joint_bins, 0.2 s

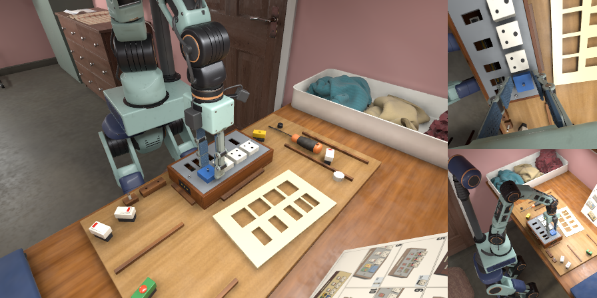R joints 23 16 28 124 -11 42 -86, 408 10 877, -1 0 -100, 99 13 -1, 46. Torso joints 281. Base. Camera 802 -225 1278, -65 45 -61, 58 82 -1

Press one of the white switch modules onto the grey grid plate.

121 126 132 118 130 141 131 84 128 128 128 128
